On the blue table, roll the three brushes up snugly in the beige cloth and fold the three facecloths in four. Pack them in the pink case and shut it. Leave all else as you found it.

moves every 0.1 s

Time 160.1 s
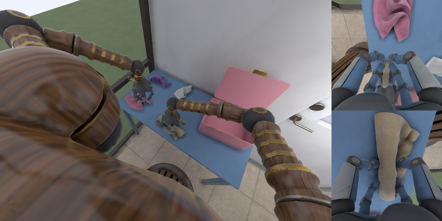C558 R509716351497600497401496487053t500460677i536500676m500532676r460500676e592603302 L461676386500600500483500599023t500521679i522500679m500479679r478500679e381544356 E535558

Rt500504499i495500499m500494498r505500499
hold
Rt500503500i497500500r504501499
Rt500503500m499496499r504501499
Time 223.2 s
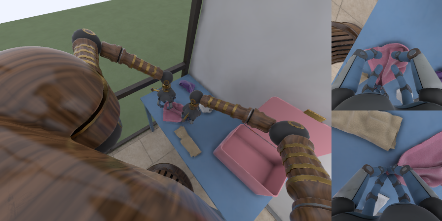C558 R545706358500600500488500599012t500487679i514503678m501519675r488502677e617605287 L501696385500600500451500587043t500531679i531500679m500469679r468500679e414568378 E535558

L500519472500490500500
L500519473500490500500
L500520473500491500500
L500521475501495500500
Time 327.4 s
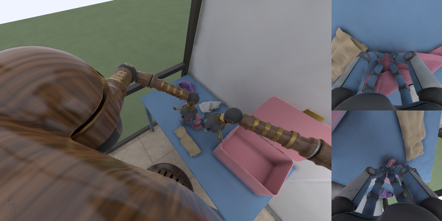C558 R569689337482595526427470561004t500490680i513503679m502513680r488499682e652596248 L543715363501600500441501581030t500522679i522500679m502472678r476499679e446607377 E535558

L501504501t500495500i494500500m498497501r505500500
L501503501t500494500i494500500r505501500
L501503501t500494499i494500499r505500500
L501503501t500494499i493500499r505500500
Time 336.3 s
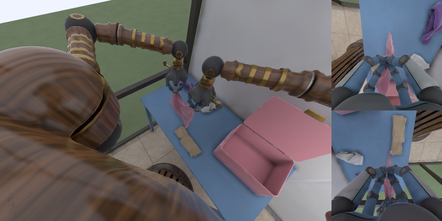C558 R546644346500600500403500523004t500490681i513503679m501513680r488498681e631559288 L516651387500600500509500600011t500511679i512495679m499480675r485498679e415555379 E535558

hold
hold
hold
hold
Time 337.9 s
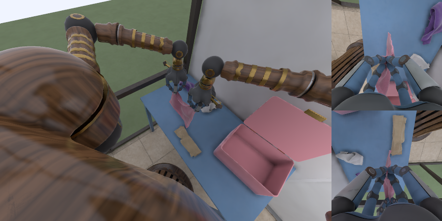C558 R546644346500600500403500523004t500490681i513503679m501513680r488498681e631559288 L516651387500600500509500600011t500511679i512495679m499480675r485498679e415555379 E535558

R490498499500499500500 L490497500500501500500
R481497500e487500512 L480497501
R476496500500499500500 L475497502500501499500
R476496499500499500500 L475497502500502499500
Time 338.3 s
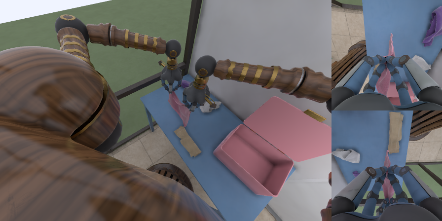C558 R537644347500600500402500522004t500490681i513503679m501513680r488498681e627558292 L507651388501600500511500599011t500511679i512495679m499480675r485498679e408554376 E535558

R477497499500498500500 L477497502500502500500
R478496499 L478497502500502501500e486496492
R478496499 L478497502
R478496499501499500500 L477497502500501500500
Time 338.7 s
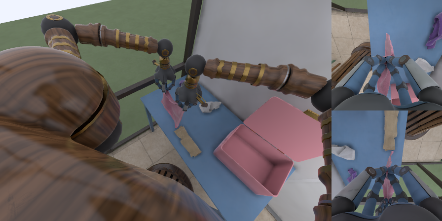C558 R527643347500600500402500520004t500490681i513503679m501513680r488498681e620559298 L497650390500600500513500599011t500511679i512495679m499480675r485498679e399553371 E535558

R477496500e483501512 L477497502500501500500
R477496500500499500500e481501512 L477497502500502500500
R478497499500498501500e482502511 L477497501
R478497498 L477498501500501501500
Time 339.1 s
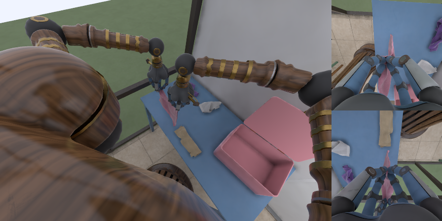C558 R518642348500600500402500518004t500490681i513503679m501513680r488498681e612558302 L487650391500600500515500599011t500511679i512495679m499480675r485498679e391552365 E535558

R480499498 L480499499500501501500
R482501497 L482501497
R482502496500499500500 L482502497
R482502496 L481502497500501500500
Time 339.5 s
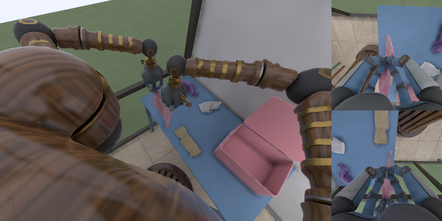C558 R509643347500600500401500517004t500490681i513503679m501513680r488498681e606560306 L479651391500600500516500599011t500511679i512495679m499480675r485498679e384552360 E535558

R482502496 L481502497e487500489
R482502496 L481503497
R482502496501499500500 L482502497
R484503496 L484503497500501500500
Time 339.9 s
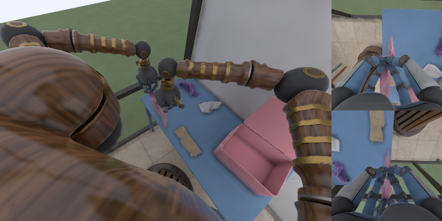C558 R501645346500600500401500516004t500490681i513503679m501513680r488498681e599561309 L470653390500600500517500598011t500511679i512495679m499480675r485498679e378551354 E535558

R491507498 L491507498
R500512500e497507501 L499512500
R504514500 L504514501
R505514501 L504513501
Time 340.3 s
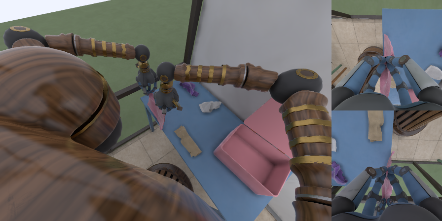C558 R501651347500600500401500516004t500490681i513503679m501513680r488498681e597563310 L470659391500600499518501598011t500511679i512495679m499480675r485498679e378555354 E535558

R504513501 L503513500
R503514500 L503514500
R505514502 L505513502501500500500
R508513504 L508512504e509512509
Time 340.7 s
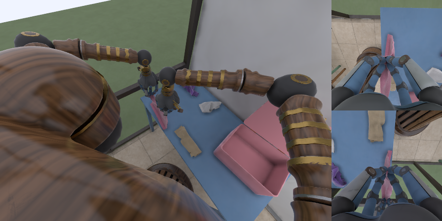C558 R502657348500600500401500516004t500490681i513503679m501513680r488498681e598568309 L471665392500600500518500598011t500511679i512495679m499480675r485498679e380560356 E535558

R510513505e502508498 L509512505e510511511
R511513505e502507498 L510512505e511512511
R511513506 L510511505
R510513505 L509512504
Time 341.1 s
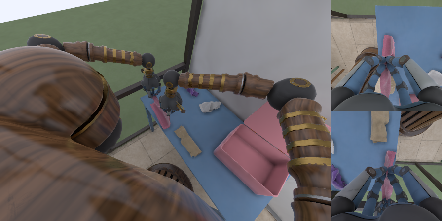C558 R507665351500600500401500516004t500490681i513503679m501513680r488498681e600571308 L476672395500600500518500598011t500511679i512495679m499480675r485498679e384563360 E535558

R510512505 L509512504
R510513505 L509511505
R511513506 L509511505
R511513506 L510512505
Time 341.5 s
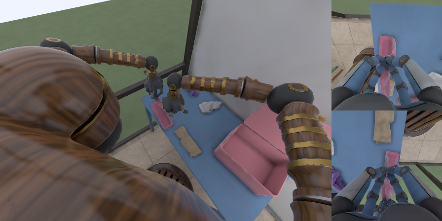C558 R511670354500600500401500516004t500490681i513503679m501513680r488498681e602574307 L479678397500600500518500598011t500511679i512495679m499480675r485498679e388568363 E535558

R511513506e500507499 L510512505
R511513505 L510512505
R511511506 L509511505
R511511506 L510510505
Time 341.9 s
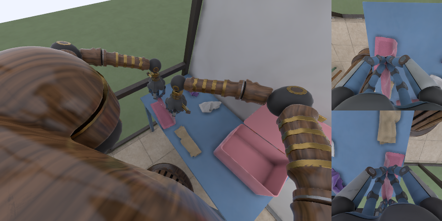C558 R516677358500600500401500516004t500490681i513503679m501513680r488498681e603577306 L484684401500600500518500598011t500511679i512495679m499480675r485498679e393573366 E535558

R512511506 L511509506
R513511507 L511509506
R513511507 L511509506
R512511506 L510509506
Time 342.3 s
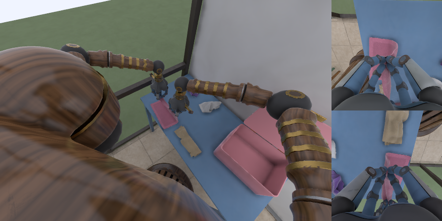C558 R522683361500600500401500516004t500490681i513503679m501513680r488498681e604580304 L489689404500600500518500598011t500511679i512495679m499480675r485498679e398577369 E535558

R512511507 L510509506
R512510507e498506499 L510509506e515509507
R512510506 L511509506e516509507
R511510505 L510509505e515511506
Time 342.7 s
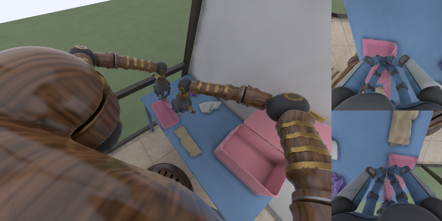C558 R527689365500600500401500516004t500490681i513503679m501513680r488498681e605583303 L493695407500600500518500598011t500511679i512495679m499480675r485498679e404581371 E535558

R507506503 L506505502
hold
hold
hold
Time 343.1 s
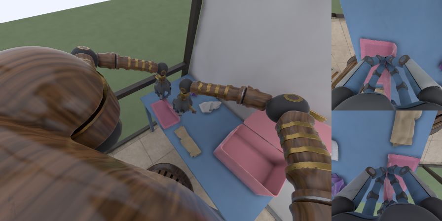C558 R528690365500600500401500516004t500490681i513503679m501513680r488498681e605584303 L494696408500600500518500598011t500511679i512495679m499480675r485498679e405582372 E535558

hold
hold
L501498499
hold
